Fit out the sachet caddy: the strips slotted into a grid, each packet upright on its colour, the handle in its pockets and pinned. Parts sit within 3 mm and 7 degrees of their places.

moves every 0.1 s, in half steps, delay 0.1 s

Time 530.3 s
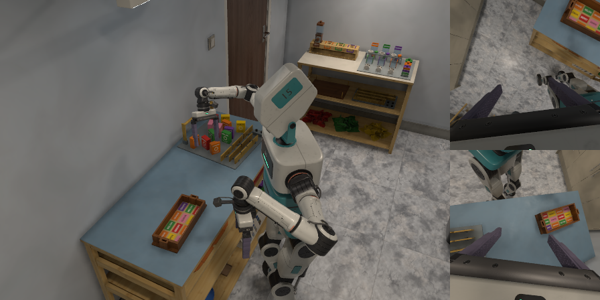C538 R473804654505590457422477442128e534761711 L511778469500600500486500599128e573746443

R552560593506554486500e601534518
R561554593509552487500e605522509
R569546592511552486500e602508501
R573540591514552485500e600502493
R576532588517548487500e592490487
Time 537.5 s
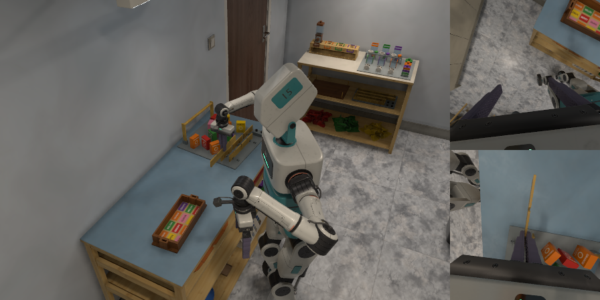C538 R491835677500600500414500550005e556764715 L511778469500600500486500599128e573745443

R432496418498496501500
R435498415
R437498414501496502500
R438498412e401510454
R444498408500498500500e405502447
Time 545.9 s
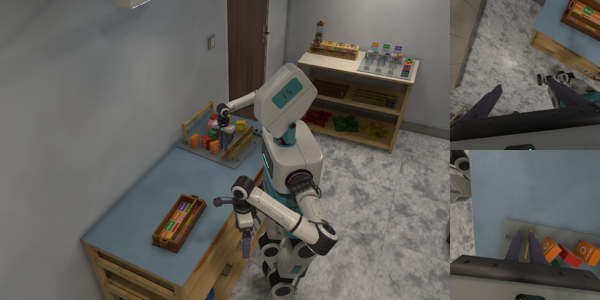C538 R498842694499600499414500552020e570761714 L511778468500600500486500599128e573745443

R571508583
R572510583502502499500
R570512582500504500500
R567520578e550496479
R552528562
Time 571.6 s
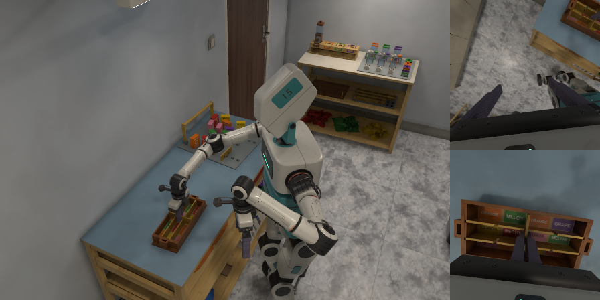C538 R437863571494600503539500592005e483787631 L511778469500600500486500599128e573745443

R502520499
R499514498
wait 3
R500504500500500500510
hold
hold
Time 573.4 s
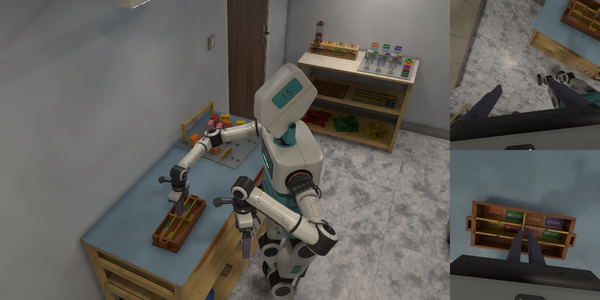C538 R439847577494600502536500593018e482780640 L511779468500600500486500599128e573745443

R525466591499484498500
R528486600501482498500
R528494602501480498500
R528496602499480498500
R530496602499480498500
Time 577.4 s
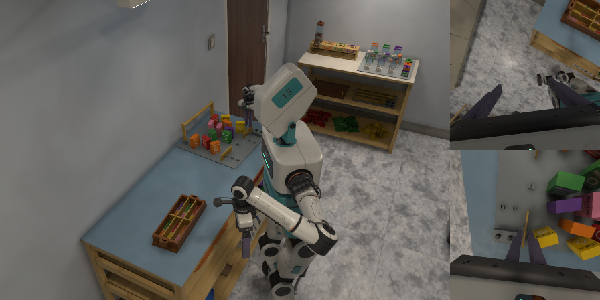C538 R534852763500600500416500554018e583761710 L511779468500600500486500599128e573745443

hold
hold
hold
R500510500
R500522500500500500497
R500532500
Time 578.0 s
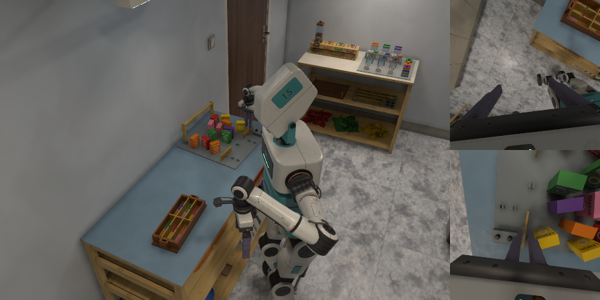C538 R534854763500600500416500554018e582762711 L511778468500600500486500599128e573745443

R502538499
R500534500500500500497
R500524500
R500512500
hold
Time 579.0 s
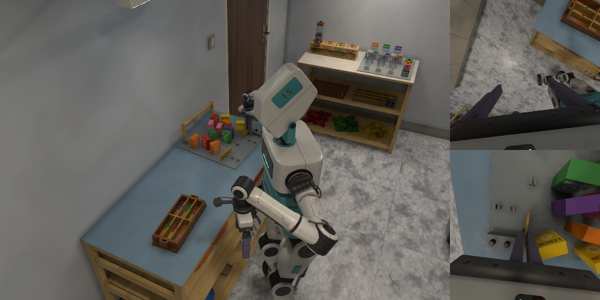C538 R534862763500600500416500554004e579764712 L511778468500600500486500599128e573745443

hold
hold
R500488500
R499472498500500500508
R498446494
R492424488500502500500e524482491
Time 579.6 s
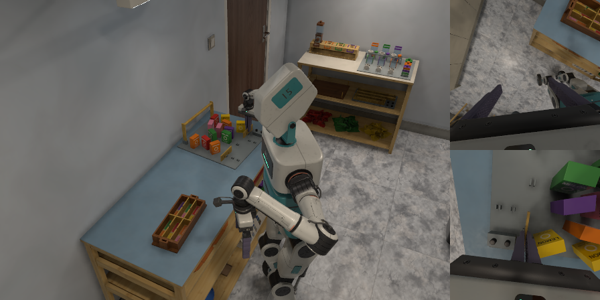C538 R534858762500600500416500554004e581761711 L511778469500600500486500599128e573745443

R477416471500508500500
R461422453500512500500
R445444435500516500500
R436468423498520501500
R432484418498522501500e487494504
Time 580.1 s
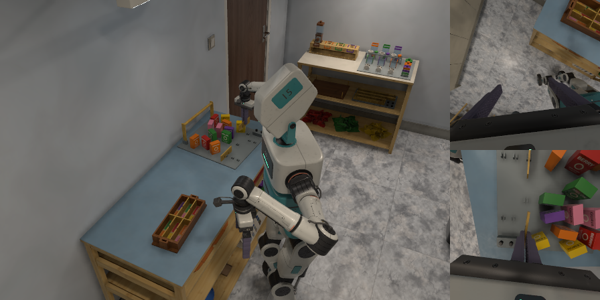C538 R525839753500600501421499561004e585756709 L511778468500600500486500599128e573745443

R431492416498522501500e478502509
R429494417498522501500e470504511
R429494417498522501500e466506512
R433494415498522501500
R433494415500522500500
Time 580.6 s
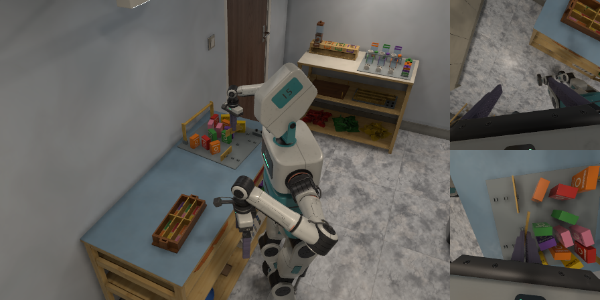C538 R507836730500600500435500576004e578756711 L511778468500600500486500599128e573745443

R435496413500522500500
R437496412498524501500
R440496411498524501500
R442496411500522500500
R444498408501522502500
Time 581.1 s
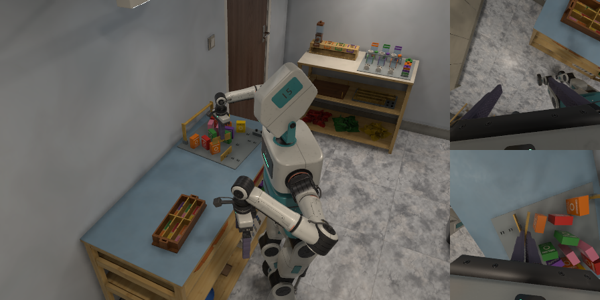C538 R489835706500600500453500588004e563759714 L511779468500600500486500599128e573745443

R446498408501522502500
R447500405498522501500
R449500405498524501500
R453500403498524501500
R455500403498522501500
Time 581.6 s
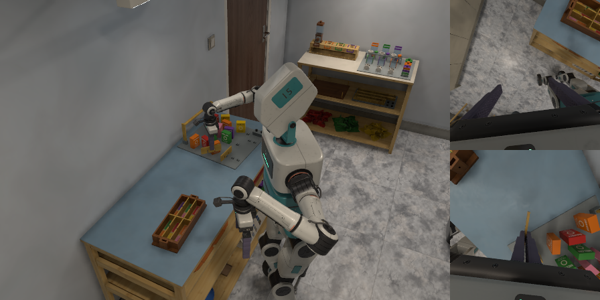C538 R475835680500600500473500596004e542766713 L511778469500600500486500599128e573745443

R457502402500522500500
R458502400501522502500
R460504399501522502500e416518456
R464504400498522501500
R466504399498522501500
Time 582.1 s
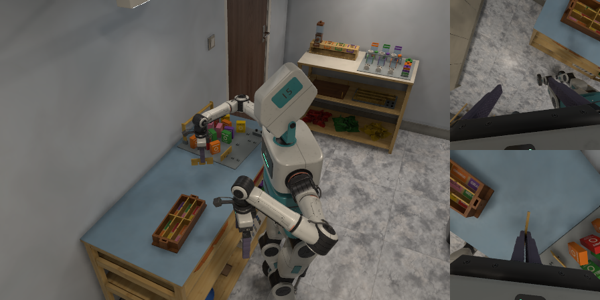C538 R463835652500600500494500600004e518773703 L511779469500600500486500599128e573745443

R467506397500522500500
R469506396501522502500
R469506396499522502500
R471506396498522501500
R474506397500522500500
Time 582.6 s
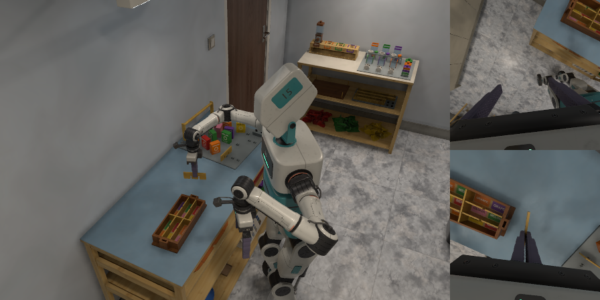C538 R455837624500600500515500599004e498778685 L511778468500600500486500599128e573745443

R474508397501520502500
R471510396499520502500
R472518400498520501500
R476526411498518501500
R485532442499512502500
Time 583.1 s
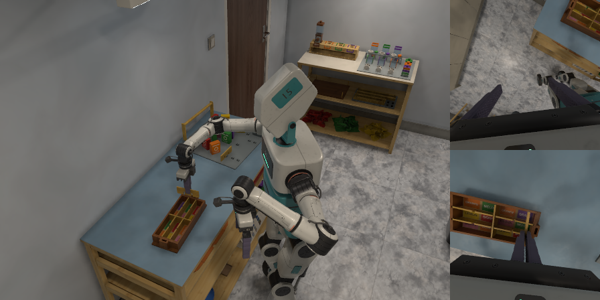C538 R447841593501600500536499593004e484781655 L511778468500600500486500599128e573745443

R493532475
R496524495
R500514500
R500510500500502500500
R500506500
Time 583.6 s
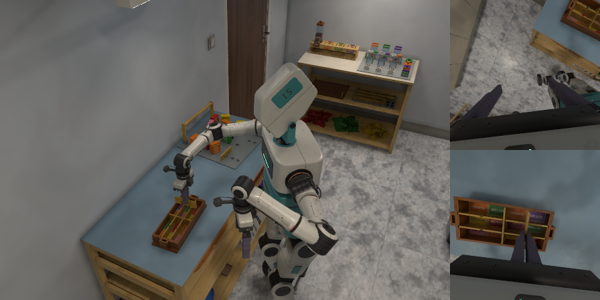C538 R445847587500600500539500592004e484783652 L511778469500600500486500599128e573745443

hold
hold
R502508501
R502516499
R502518499
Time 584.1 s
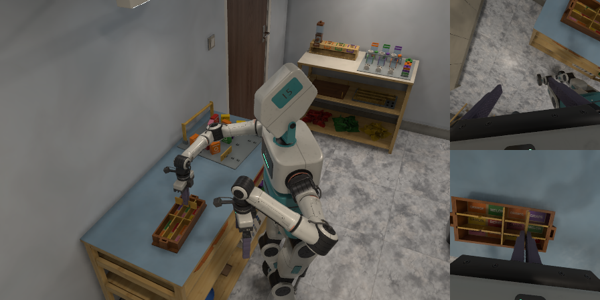C538 R445849587500600500540500592004e484784652 L511778468500600500486500599128e573745443

R502518499
R500522500
R500526500
R500524500
R500518500
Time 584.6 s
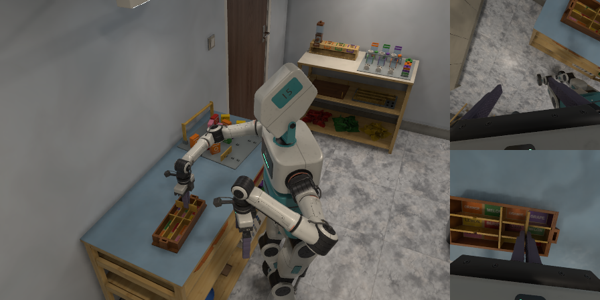C538 R445855587500600500540500592004e485787651 L511778468500600500486500599128e573745443

R500514500
R500514500
R500518500
R500522500
R500518500
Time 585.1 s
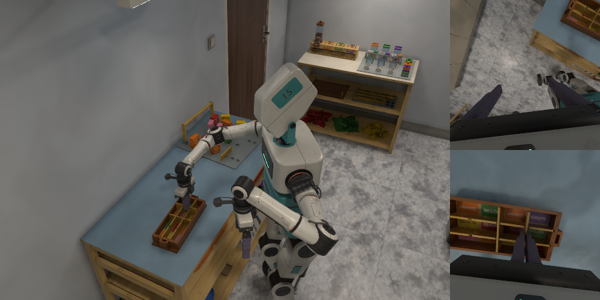C538 R445860587500600500540500592004e485789651 L511778468500600500486500599128e573745443

R500514500
hold
hold
R500502500500500500510
hold
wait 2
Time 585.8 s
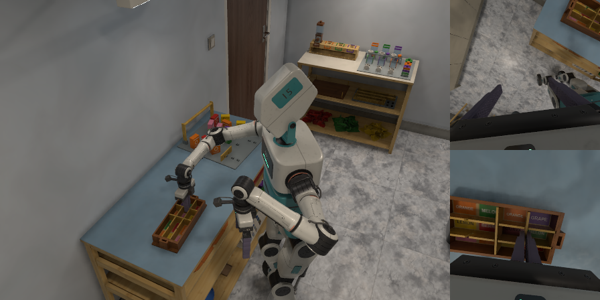C538 R445862587500600500540500592005e485790651 L511778468500600500486500599128e573745443

hold
hold
R500496500
R500476500
R501454502
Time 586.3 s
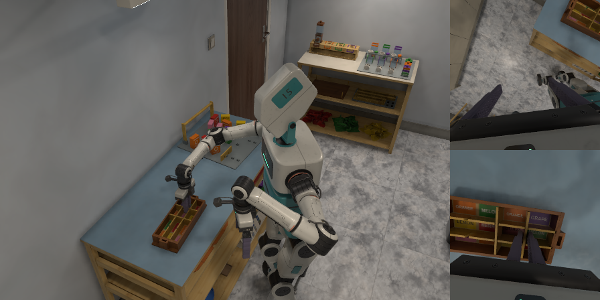C538 R446861587500600500540500592014e485790651 L511778468500600500486500599128e573745443

R505438515500498500500
R508432535502494499505
R512442563500486500500
R517460585499482498500
R521476598499480498500
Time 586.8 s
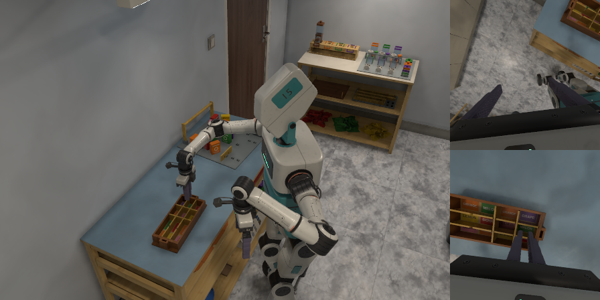C538 R448845597499600500533500594016e486783660 L511779468500600500486500599128e573745443

R522486602502478499500
R526492601501478498500
R526492601499478498500
R528494602500478500500
R532494601502478499500
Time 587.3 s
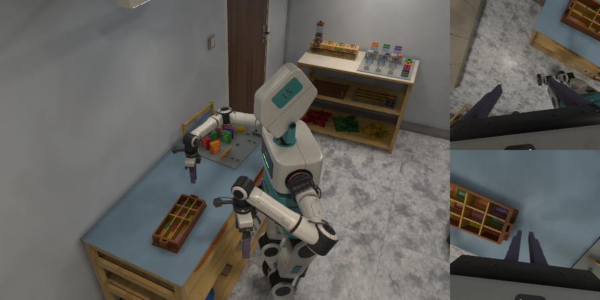C538 R454842625499600499513501599019e497780684 L511779468500600500486500599128e573745443

R535494598501478498500
R540496594501478498500
R544498593502478499500
R548498592500478500500
R552498591499480498500
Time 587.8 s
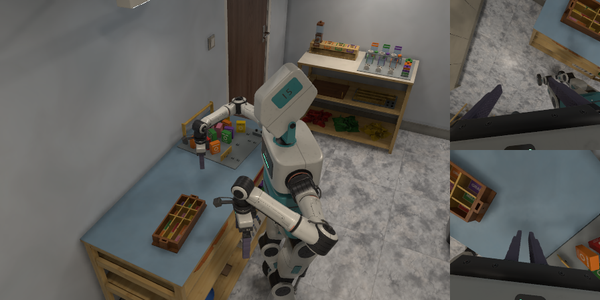C538 R465841652499600500492500600019e517775702 L511778468500600500486500599128e573745443

R556500590499480498500
R560500584502478499500
R564502583502480499500
R567502580499480498500
R571504577499480498500e599462510
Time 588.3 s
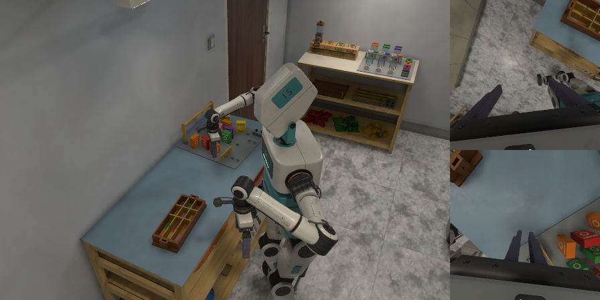C538 R481841676500600500472500596019e543766713 L511778468500600500486500599128e573745443

R574506574500480500500e601468502
R575504572500482500500
R579506569501482498500
R582508565501482498500
R580506566500482500500
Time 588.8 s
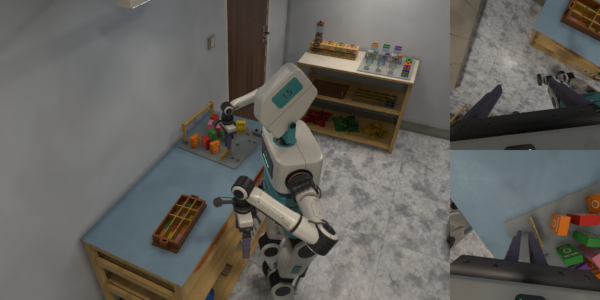C538 R504842698500600500454500589019e575754712 L511778468500600500486500599128e573745443

R580506566500482500500e579474470
R582506565500482500500e574484468
R580506566500482500500e569488467
R578506565502482499500e557490468
R574508559501482498500
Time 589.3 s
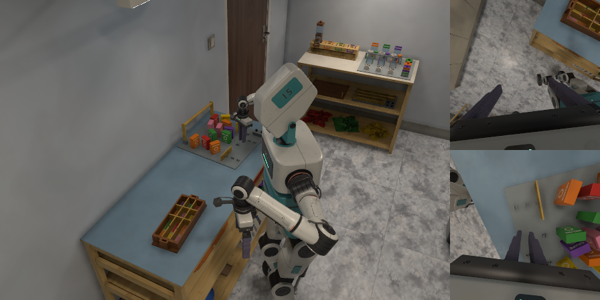C538 R526844716499600500440500580019e595749703 L511778468500600500486500599128e573745443

R557506546499486498500
R536502529500492500500
R517500514
hold
hold
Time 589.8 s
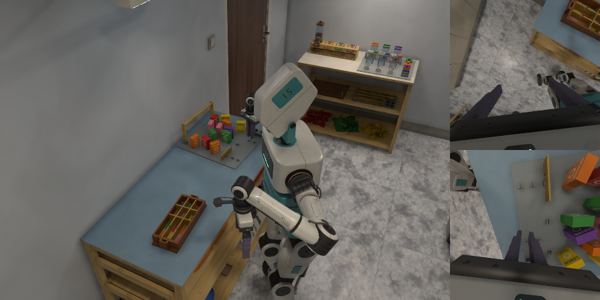C538 R535845723499600500434500575019e600748700 L511778468500600500486500599128e573745443

B500500501
B500500510
B500500526
R498500499 L502500499 B500500544
B500500556
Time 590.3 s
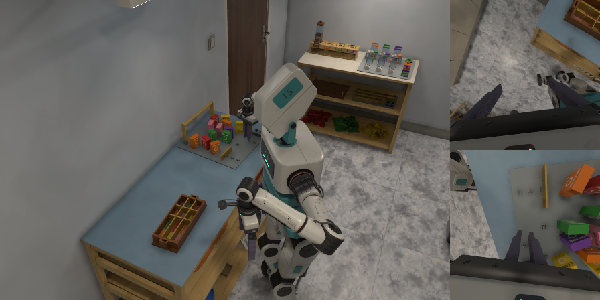C538 R524845720500600500429500570019e591748701 L520778464500600500479500598128e583745443

L501500498 B500500561
R500500500 B500500558
B500500549
B500500535
L499500502 B500500517
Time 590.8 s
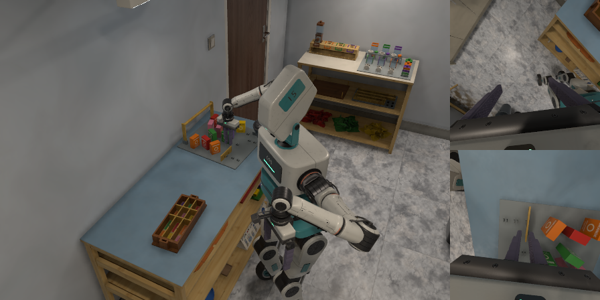C538 R499845707500600500417500556019e569748701 L542778454500600500461500592128e607745445

R502500501 L497500503
hold
hold
hold
R502514501
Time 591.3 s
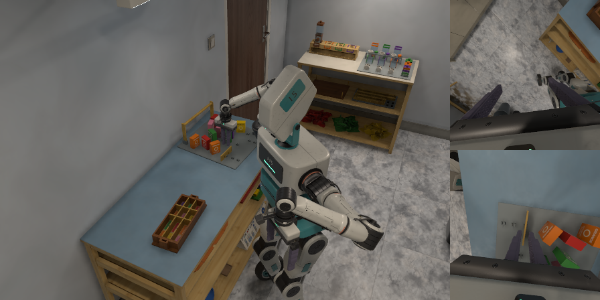C538 R497845706500600500416500555019e566748701 L544778454500600500459500591128e611745446

R503526503
R501530502
R500526500
R500516500
R502508501
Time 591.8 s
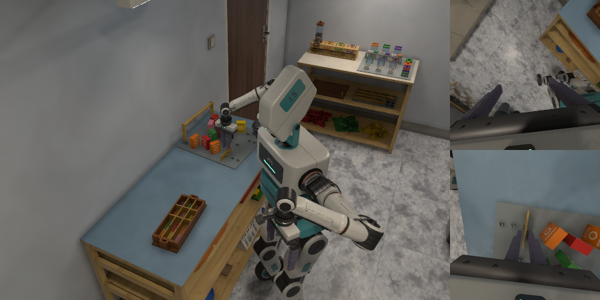C538 R497851706500600500416500555019e564749702 L544778454500600500459500591128e611745446

R500504500
hold
hold
hold
R498510499
R495522497500500500497
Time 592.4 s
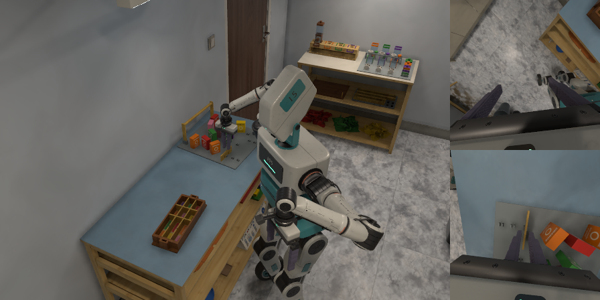C538 R497852706500600500416500555019e564749702 L544778454500600500459500591128e611745446

R495532497
R498538499e483516507
R499534498e487516506
R500526500e487510504
R500514500500500500497e492504502
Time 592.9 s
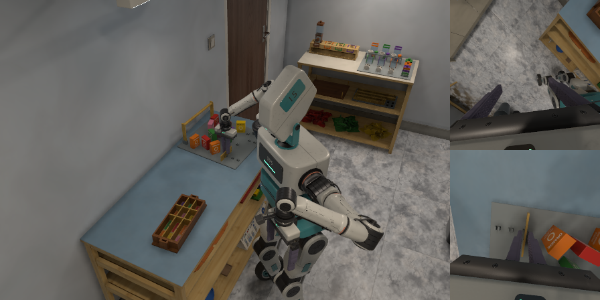C538 R497861705500600500416500555016e559752704 L544778454500600500459500591128e611745446

Re496504501
R500498500500500500497
hold
R500500500500500500497
hold
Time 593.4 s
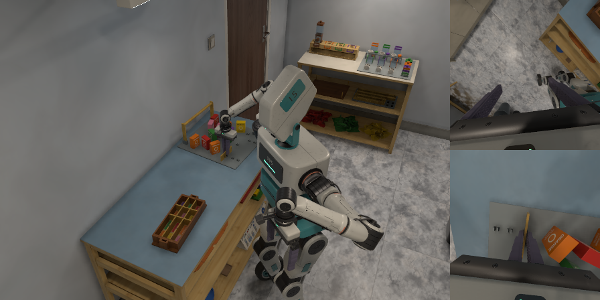C538 R497862705500600500416500555005e559753704 L544778454500600500459500591128e611745446

R500500500500500500497
hold
hold
R500500500500500500508
hold
hold
